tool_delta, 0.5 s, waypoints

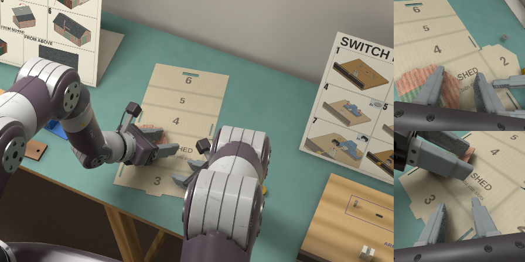R -56 1202 672, -54 64 54, 71 0 71, 41. L -105 1180 744, 63 63 47, 65 -9 -75, 50. Base. Camera 2082, -2 84 55, 100 3 0

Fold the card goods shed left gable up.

R493497505501498501500 L492501508500500500500 B500500500
